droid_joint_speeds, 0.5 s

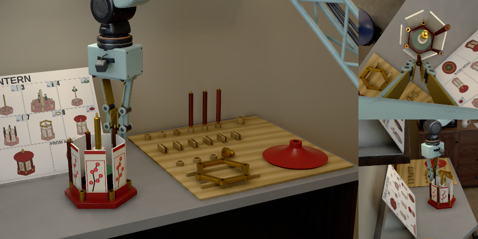R joints -24 40 82 0 58 -100, 829 353 142, 0 0 -100, 83 56 0, 14. Torso joints 13. Camera -580 852 675, 86 -41 -31, -44 -90 0

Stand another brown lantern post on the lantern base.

[0.00, 0.02, 0.02, 0.00, -0.04, 0.00, 1.00, 0.000]
